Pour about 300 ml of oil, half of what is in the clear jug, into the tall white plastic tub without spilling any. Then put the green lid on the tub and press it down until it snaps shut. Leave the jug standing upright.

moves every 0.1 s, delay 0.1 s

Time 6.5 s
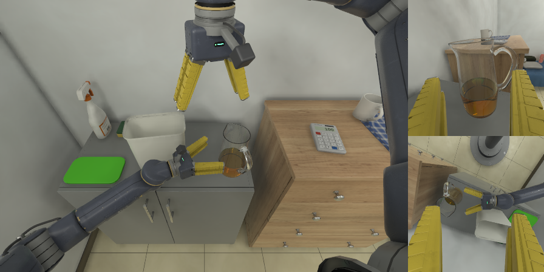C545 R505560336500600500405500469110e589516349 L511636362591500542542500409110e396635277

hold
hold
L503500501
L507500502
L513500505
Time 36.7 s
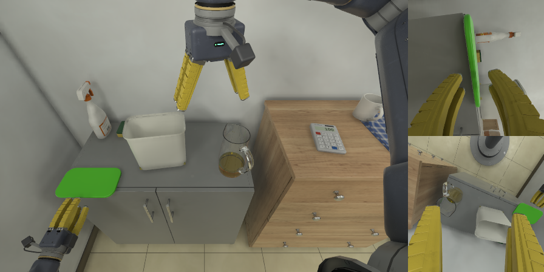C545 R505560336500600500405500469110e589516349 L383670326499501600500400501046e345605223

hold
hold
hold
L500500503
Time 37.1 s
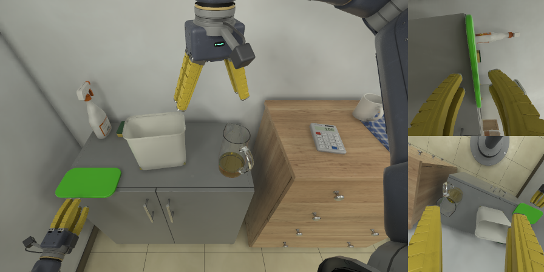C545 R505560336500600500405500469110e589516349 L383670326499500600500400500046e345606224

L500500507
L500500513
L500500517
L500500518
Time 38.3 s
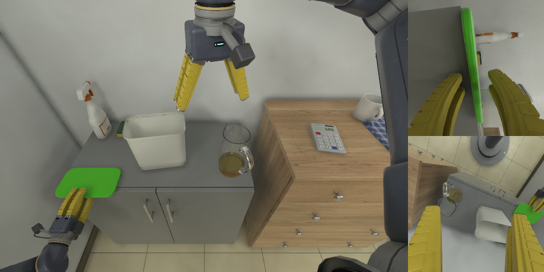C545 R505560336500600500405500469110e589516349 L383670336499500600500400500046e347608230

L500500500500500500460
L500500500500500500460
L500500500500500500465
hold
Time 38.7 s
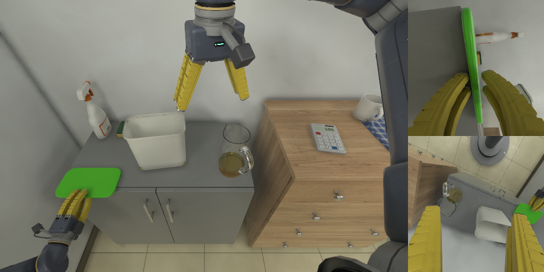C545 R505560336500600500405500469110e589516349 L383670336499500600500400500011e347608230

hold
hold
L500498500e499498503
L500496500501500500500
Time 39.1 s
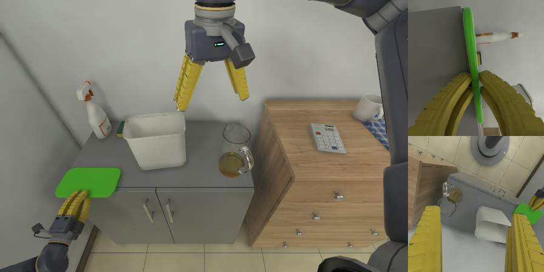C545 R505560336500600500405500469110e589516349 L383670337499500600500400500010e347608230

L500492499502500500500
L500487497503500500500
L500483497504500500500
L500482498504500500500
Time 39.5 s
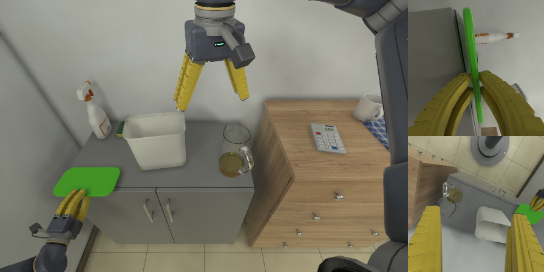C545 R505560336500600500405500469110e589516349 L383664336499496600500400496010e346606229

L500484499504500500500
L500488499
L500494499
L500498500501500500500
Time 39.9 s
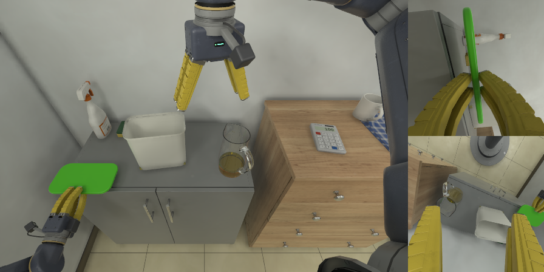C545 R505560336500600500405500469110e589516349 L383660335499494600500400494010e345604227

hold
L500500500
hold
L500497499
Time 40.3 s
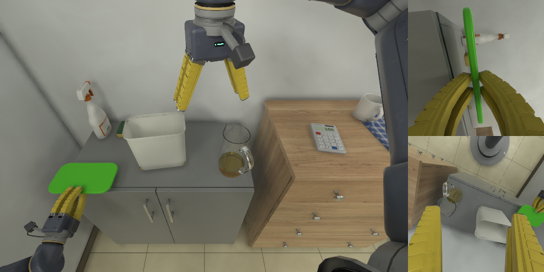C545 R505560336500600500405500469110e589516349 L383660335499493600500400493010e345605227

L501493499
L501485498
L502476496e492484495
L503466494e489478492
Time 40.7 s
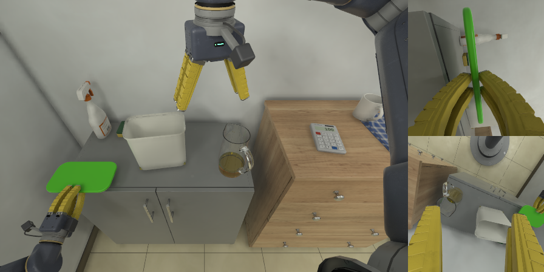C545 R505560336500600500405500469110e589516349 L383654334499493600500400493010e343601226

L503457493e488474488
L503451493e488472485
L504448492e488470485
L505448492
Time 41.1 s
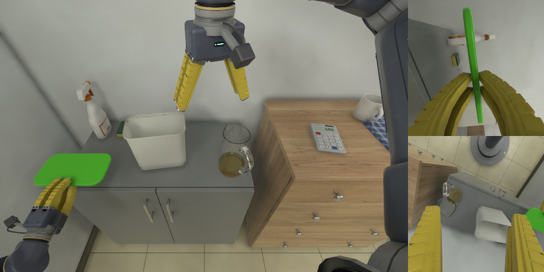C545 R505560336500600500405500469110e589516349 L385635331499494600500400494010e338589220

L505447492501500500500
L509452494
L517459498501499500500
L526468502
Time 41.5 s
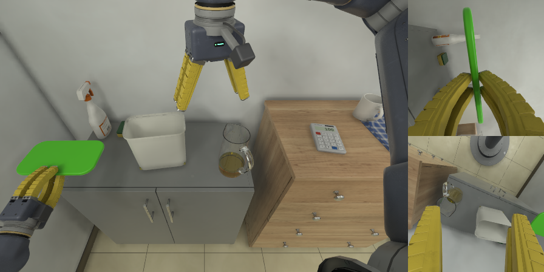C545 R505560336500600500405500469110e589516349 L390614329498493600500400493010e336581215

L535477506501498500500e504513523
L544486509e509525536
L552493513500498500500
L555497515500498500500
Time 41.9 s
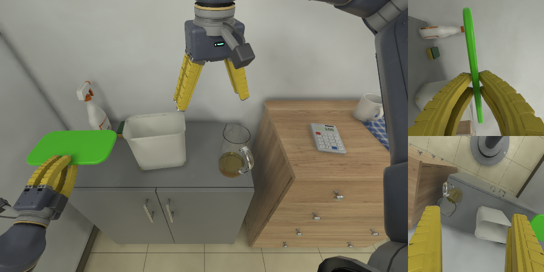C545 R505560336500600500405500469110e589516349 L406608332495493600500400493010e339590229

L557498515500498500500e530549554
L557498515501498500500e537548555
L557498515501498500500e543547553
L556498515500498500500e549546549
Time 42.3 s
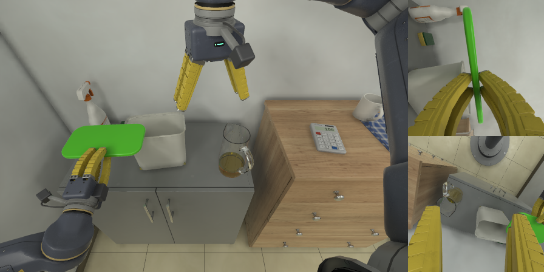C545 R505560336500600500405500469110e589516349 L430608339492492599501400492010e353610251

L556498515500498500500e554543546
L552499516500498499500e554536541
L545500517500498499500e549527535
L534501520500498500500e540517529
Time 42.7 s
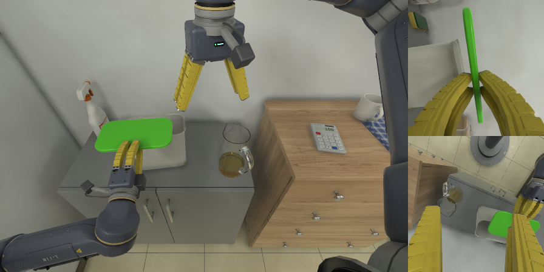C545 R501564333500600500405500470110e585520345 L447611343489493599500400493010e371630266

L524502523
L513503526500499500500
L504505527
L498505525500499500500
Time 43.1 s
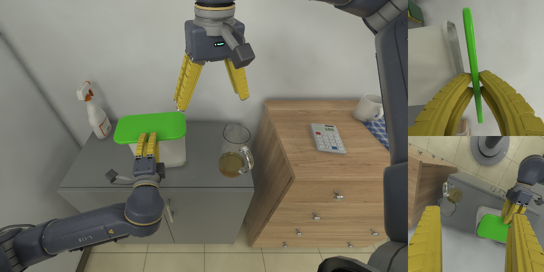C545 R505560336500600500405500469110e589516349 L457609356486493599501400493010e383627276

L497505521e501493510
L498504516500499500500e500494508
L498502511
L498501506
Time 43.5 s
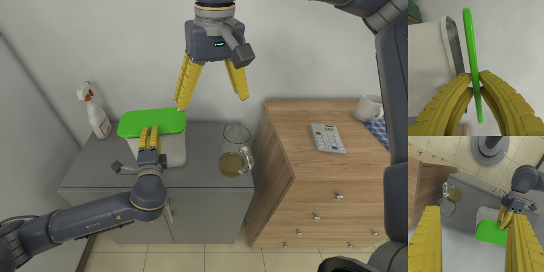C545 R501564333500600500405500470110e585520345 L453614361486493599501400493010e380629277

L499500502
hold
L500500500
hold
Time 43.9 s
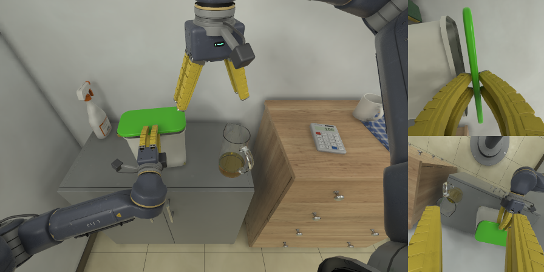C545 R505560336500600500405500469110e589516349 L456610364485493599501400493010e384625279

L500501500
L500504500
L500507500
L500511500501501500500
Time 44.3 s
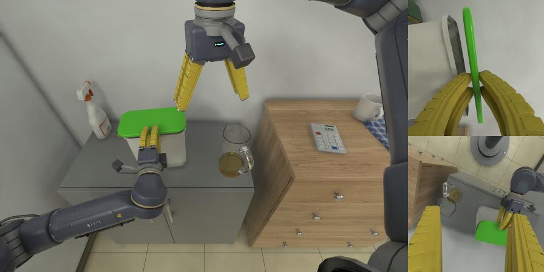C545 R505560336500600500405500469110e589516349 L456612364485493599501400493010e384625279

L500512500
L500511500
L500508500
L500505500
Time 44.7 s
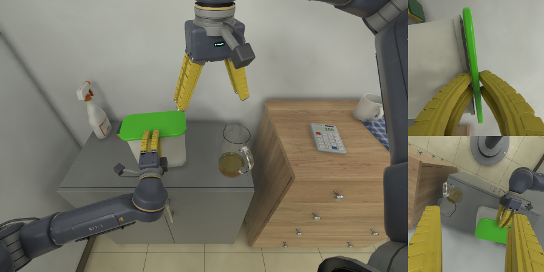C545 R505560336500600500405500469110e589516349 L456616364486492599501400492010e383626277

L500503500500500500523
hold
L500500500
hold
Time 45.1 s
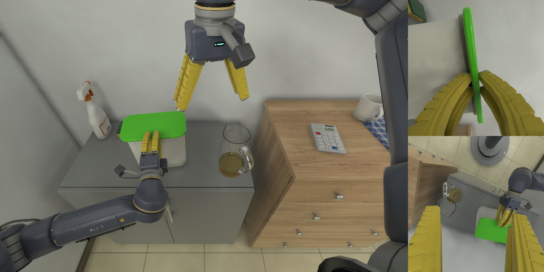C545 R505560336500600500405500469110e589516349 L456617364486492599501400492013e383627277

hold
hold
hold
hold
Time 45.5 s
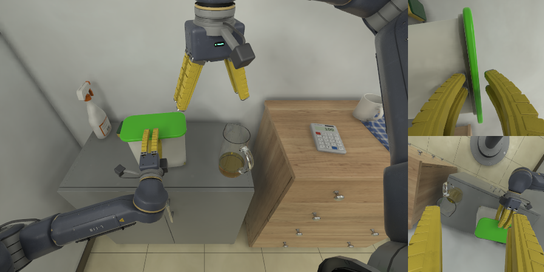C545 R505560336500600500405500469110e589516349 L456617364486492599501400492033e383627277

L500500498
L501500495
L502500490499500500479e500502497
L502499485498499500500e501504495
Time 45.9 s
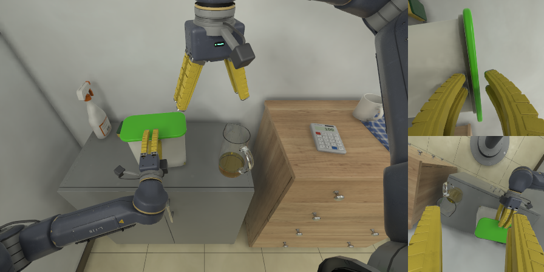C545 R505560336500600500405500469110e589516349 L457617361486493599501400493033e383627276

L502499483496499500467e502506494
L502498485494499499500
L502497492495500499500
L501498499497500500500
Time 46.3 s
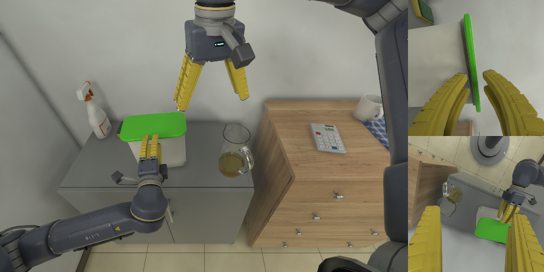C545 R505560336500600500405500469110e589516349 L458616356485500599500400500009e384629274

L499500505
L498500509
L498500511
L498500511
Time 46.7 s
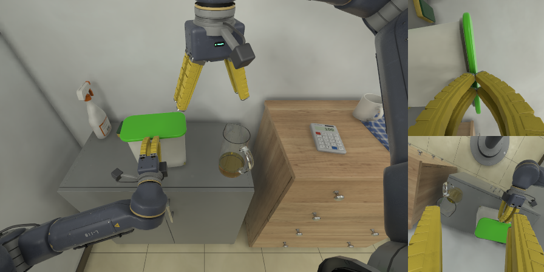C545 R505560336500600500405500469110e589516349 L457616359485500599500400500000e384628276

L498500511
L499500510
L499500509
L499500506
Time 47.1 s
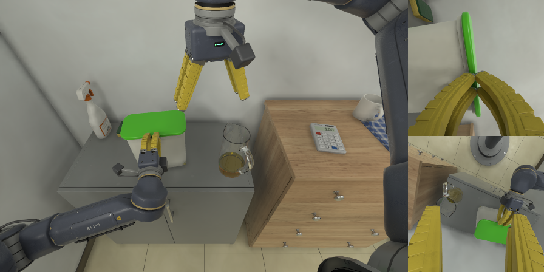C545 R505560336500600500405500469110e589516349 L456616364485500599500400500000e384627277

hold
L500497498e500498502
L501493495498500500500e501498503
L501488494495500499500e502499504
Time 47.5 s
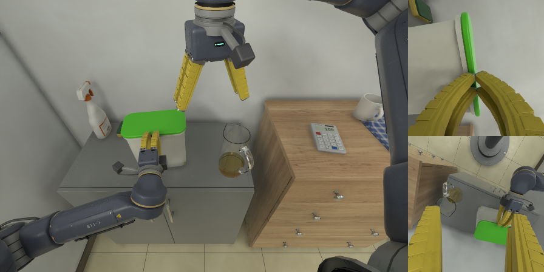C545 R505560336500600500405500469110e589516349 L456615363485501599500400501000e384626278

L501484497491500498500e506499507
L500481502486499498500e510498511
L499483506483499498500
L499488509482500497500
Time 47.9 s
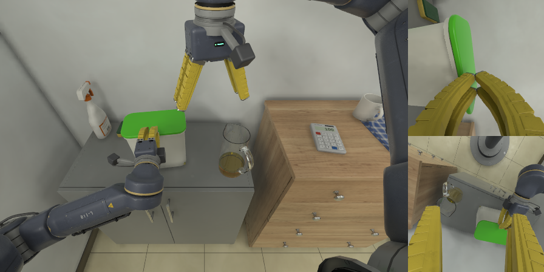C545 R505560336500600500405500469110e589516349 L456608364484519597497402519000e388625282

L498494512482500497500
L498498515481500497500
L498501516481500497500e518494519
L498501516481500497500e518492520
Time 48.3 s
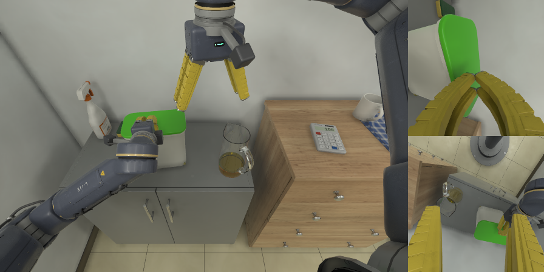C545 R505560336500600500405500469110e589516349 L455606369486545589493410544000e395624289

L498501516482500498500e519491520
L499501515482500497500e520490520
L498501515482500497500
L497501516483500498500
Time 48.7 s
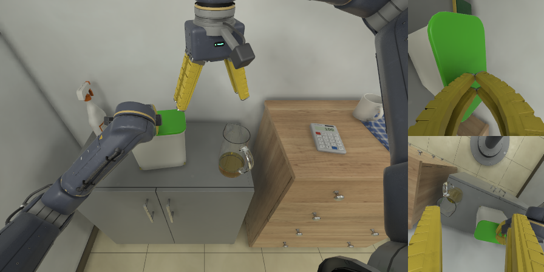C545 R501564333500600500405500470110e585520345 L450611374490569572490427568000e398624295

L498502516487500498500
L498504517491500499500
L498505515495500499500
L499504511
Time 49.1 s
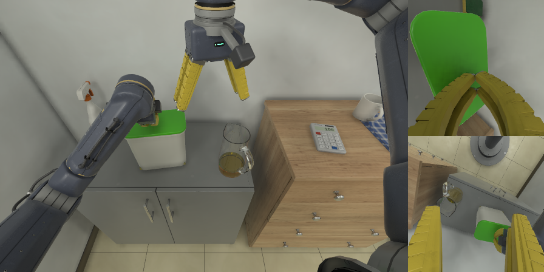C545 R505560336500600500405500469110e589516349 L453608383490577563488436576000e405615303

L499502506
hold
hold
hold
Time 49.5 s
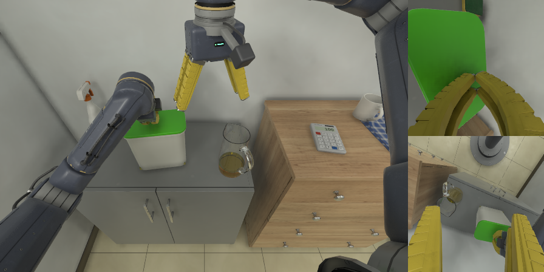C545 R505560336500600500405500469110e589516349 L453609384490577563488436576000e405615303

L500502500
L500505500
L500509501
L501511501
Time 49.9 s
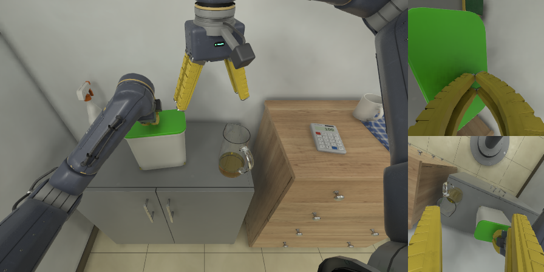C545 R505560336500600500405500469110e589516349 L453611385490577564488436576000e405615302

L501511501
L500510501
L499511501
L499515502
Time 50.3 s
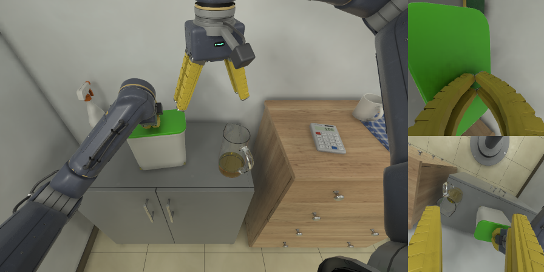C545 R501564333500600500405500470110e585520346 L450617383491576564489435575000e401621299

L499518502
L499521503
L499522503
L499522503
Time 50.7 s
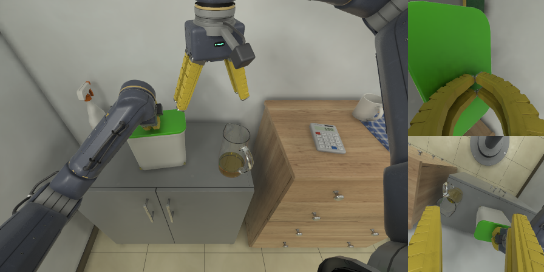C545 R501564333500600500405500470110e585520346 L450618383491576565489435575000e400621299

hold
hold
L499520503
hold
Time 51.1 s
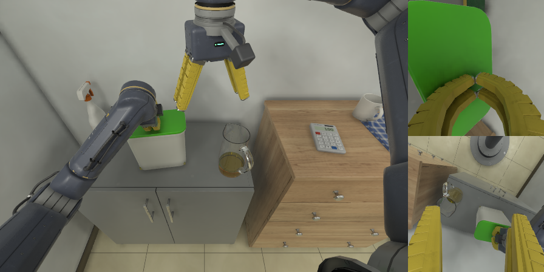C545 R501564333500600500405500470110e585520346 L450618383491576564489435575000e401621299

hold
L499517503
L499514502
L499507501
